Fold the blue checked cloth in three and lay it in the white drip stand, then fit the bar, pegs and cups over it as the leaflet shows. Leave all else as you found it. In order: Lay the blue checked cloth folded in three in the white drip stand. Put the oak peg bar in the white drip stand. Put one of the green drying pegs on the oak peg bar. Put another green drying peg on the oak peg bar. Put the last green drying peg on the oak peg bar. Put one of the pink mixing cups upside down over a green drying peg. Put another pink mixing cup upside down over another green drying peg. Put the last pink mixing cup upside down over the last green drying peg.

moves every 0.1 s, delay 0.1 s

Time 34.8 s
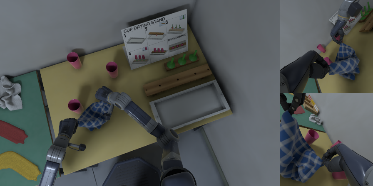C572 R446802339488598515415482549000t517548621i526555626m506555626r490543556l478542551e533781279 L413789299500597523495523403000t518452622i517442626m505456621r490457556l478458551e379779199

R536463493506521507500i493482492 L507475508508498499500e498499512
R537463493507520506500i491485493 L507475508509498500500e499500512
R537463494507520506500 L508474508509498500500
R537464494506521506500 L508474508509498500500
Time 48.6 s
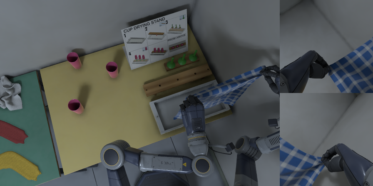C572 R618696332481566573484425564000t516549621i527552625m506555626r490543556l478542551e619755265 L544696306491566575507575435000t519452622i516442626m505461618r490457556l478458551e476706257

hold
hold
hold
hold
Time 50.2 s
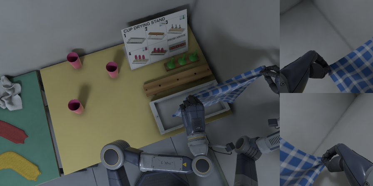C572 R618696332481566573484425564000t516549621i527552625m506555626r490543556l478542551e619755265 L544696306491566575507575435000t519452622i516442626m505461618r490457556l478458551e476706257

hold
hold
hold
hold
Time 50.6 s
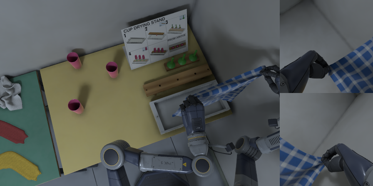C572 R618696332481566573484425564000t516549621i527552625m506555626r490543556l478542551e619755265 L544696306491566575507575435000t519452622i516442626m505461618r490457556l478458551e476706257

hold
hold
hold
hold
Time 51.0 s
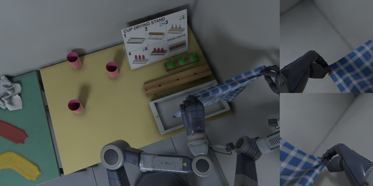C572 R618696332481566573484425564000t516549621i527552625m506555626r490543556l478542551e619755265 L544696306491566575507575435000t519452622i516442626m505461618r490457556l478458551e476706257

hold
hold
hold
hold
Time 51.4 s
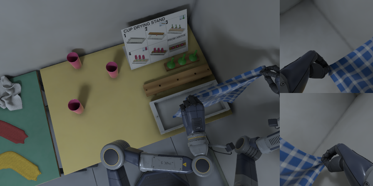C572 R618696332481566573484425564000t516549621i527552625m506555626r490543556l478542551e619755265 L544696306491566575507575435000t519452622i516442626m505461618r490457556l478458551e476706257

hold
hold
hold
R498515499499500500500 L498515498499500500500
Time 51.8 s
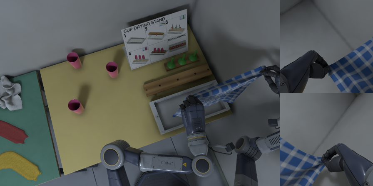C572 R618696332481566573484425564000t516549621i527552625m506555626r490543556l478542551e619755265 L544696306491566575507575435000t519452622i516442626m505461618r490457556l478458551e476706257

R496531501498500499500 L497531499498500500500
R495540503497500499500 L495540500497500499500e492522503
R494542503497500499500 L495543499496500499500e492521502
R494544502497500499500 L495544499496500499500e494521501
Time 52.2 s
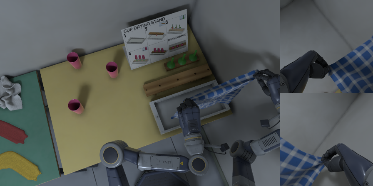C572 R617710333482569570483427566000t516549621i527552625m506555626r490543556l478542551e616764261 L543710306492568572508573432000t519452622i516442626m505461618r490457556l478458551e474712258

R495544502496500499500 L496544499496500500500
R495543502496500499500 L496543499496500500500
R494542504497500499500e493513488 L495543501496500499500e492523499
R492539512496500499500e488517486 L492539511496500499500e489520497
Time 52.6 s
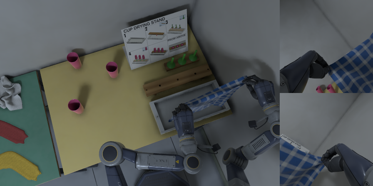C572 R615729334483573567482431570000t516549621i527552625m506555626r490543556l478542551e611776253 L542730306492573568508569428000t519451622i516442626m505461618r490457556l478458551e471722259

R490535521496500499500 L490534522496500500500e486519496
R489532525496500499500 L488532528496500500500e488515496
R490532526496500499500 L488532529496500499500e489513496
R490530526497500499500 L488530529496500499500
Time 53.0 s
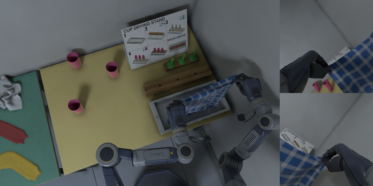C572 R611746344484577562481436575000t516549621i527552625m506555626r490543556l478542551e606781249 L538746316492577564508564424000t519451622i516442626m505461618r490457556l478458551e466730257

R490529526497501499500 L489529529496500499500
R490530526496501499500 L488530529496500499500
R490530524496500499500 L489530527496501499500e497511497
R493531513497500498500 L493532517496501500500e498510497
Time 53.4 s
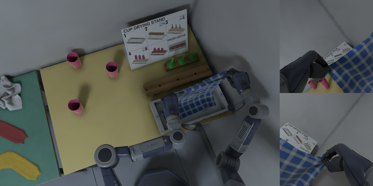C572 R608759356485581557480441578000t516549621i527552625m506555626r490543556l478542551e604782250 L533759329493581558509559420000t519451622i516442626m505461618r490457556l478458551e463736256

R498532500497500498500 L498533502496500500500e500513497
R505531484496500499500 L505531485497500499500e503516497
R509530472496500499500 L509529473497500499500e504517497
R510529467496500499500i493486493 L511529467496500499500e504516497
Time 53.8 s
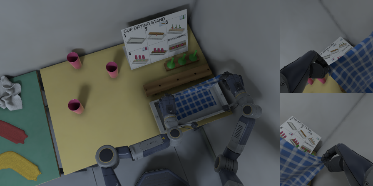C572 R608774354487584552479446582000t516549621i527552625m506556626r490543556l478542551e602784246 L534774328494584554509554416000t519451622i516442626m505461618r490457556l478458551e463741255

R510529468496500499500 L510530467496500500500
R510529469496500499500 L510530469496500500500
R510530469496500499500 L510530469496500499500
R511530468496500499500 L510530468496500499500e508516496
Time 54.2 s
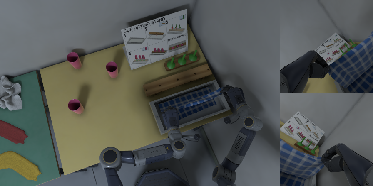C572 R613787340488587547478451585000t516549621i528551625m506556626r490543556l478542551e601791234 L539787314495587549510549413000t519451622i516442626m505461618r490457556l478458551e466749253

R510530468496500499500 L510530467495500500500e509514496
R510529468496500499500 L510529468496500500500e510516495
R509529471496500499500 L509530472496500500500e510517494
R503530489496500499500 L503530489496500500500e505513494
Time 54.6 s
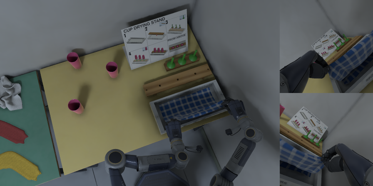C572 R618800327489590542478456587000t516549621i528551625m506556626r490543556l478542551e598796223 L543801301495590543510544411000t519451621i516442626m505461618r490457556l478458551e469756251

R496530509496500499500 L496529509496500499500e499508495
R490527526496500499500 L490528525496500499500e496503497
R487525533496500499500 L487526533496500499500e497501499
R486523535497500499500 L486524536496500499500e499500500
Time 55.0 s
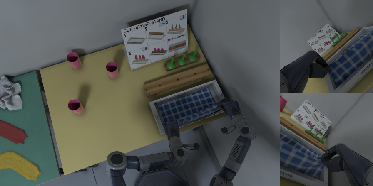C572 R616813332490592537477462590000t516549621i528551625m506556626r490543556l478542551e597796222 L542813306496592538510538408000t519451621i516442626m505461618r490457556l478458551e470760249

R487523535497500499500 L486523535497500499500e502500501
R487522535498500499500 L486522535497500499500e505500501
R486522535498500499500 L487522535497500500500e509500502
R486522534498501498500 L487522534497500500500e513500503
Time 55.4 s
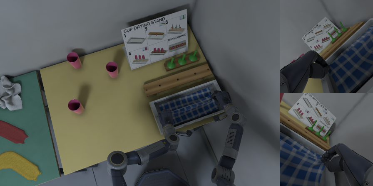C572 R610824348491594532476467591000t516549621i528551625m506556626r490543556l478542551e599792233 L536824322496594533511533406000t519451621i516442626m505461618r490457556l478458551e471760249

R488520531498501498500 L488520531498500499500e514500502
R490515524498500499500 L491514524498500499500
R493509516 L494509516
R496503507 L497503507
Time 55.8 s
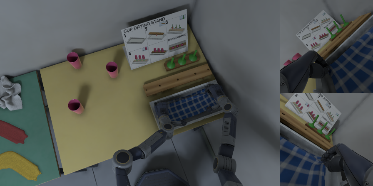C572 R606833360492596528476471593000t516549621i528551625m506556626r490543556l478542551e600785246 L532833334496596529511529405000t519451621i516442626m505461618r490457556l478458551e477761250

hold
L499499499
hold
hold
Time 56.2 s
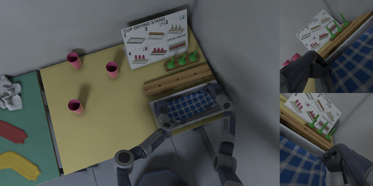C572 R605833361493595529476470592000t516549621i528551625m506556626r490543556l478542551e600783248 L531834335496596529511529405000t519451621i516442626m505461618r490457556l478458551e479761250

hold
hold
R500498499
L500499498
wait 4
R499497499t502517492i493491496m499487493r500500501l500500501 L499497499t499483491i504519493m500496502r500500501
R499496499t499488505i496511503m500511501r500499502l500500503 L499496499t497512503i506500500m501472509r500502503l501502502
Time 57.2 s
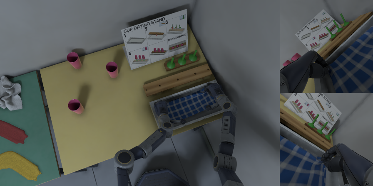C572 R606833361493595529476470592000t516549621i528551625m506556626r490543556l478542551e600783248 L532834335496596529511529405000t519451621i516442626m505461618r490457556l478458551e479761250

R499496499t499456506i497541503m500537501r500499505l501498506 L499496499t495546505i504470501m502448509r501503506l501502505
R500495499t500444504i500543501m500541500r500498505 L499495499t494555503i503457498m501449504r500502508l501502507
R500489498t500455497i499535496m500530498l500499503 L499490499t498545498i502462497l500501506
R499481500t500478496i500528494m500523497r500500502l500500502 L498484500t499521497m500476498
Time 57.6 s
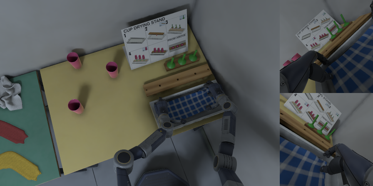C572 R606833361493596528476471593054t515512628i525579629m506583628r490542561l479540556e601783248 L532832335497596529511529405059t516489627i523414628m506417627r490460562l479461556e478760250

R498473500499500500500i498514496m500510498r500500502 L499475499i500496499m500491498r500500502
R499465496498500499500i499505498m500503499r500500502l500500502 L500466496499500499500m500497499e487484506
R503463485495499498500r500500502 L501464486495497499500
R506468473491498498500r500500502 L503468476491494498500
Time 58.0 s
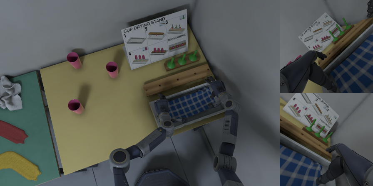C572 R606822361493596528476472593096t515491624i523602626m507604625r490541564l478540558e601784248 L532822335497596529511529405096t515510624i524397625m506396625r490460566l479461559e474756252

R508476466488497497500l501499501 L505476468488492497500
R507483464486497496500r500499501 L505482464486490497500e500493503
R507487465486497496500 L505486465485490497500e502494503
R506489468487497497500 L504489469487492497500e503496503
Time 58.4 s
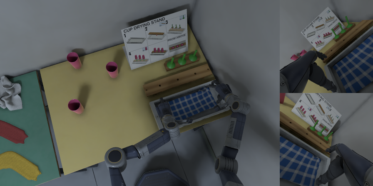C572 R609811347497599512472488595096t515490624i523599626m507604625r490541566l479539560e603785245 L533811322498599513523513404096t515510624i524397625m506397625r490460566l479461559e471752253

R503493480492498498500 L502493480492495499500
hold
R499500498499499500500 L500500498
hold
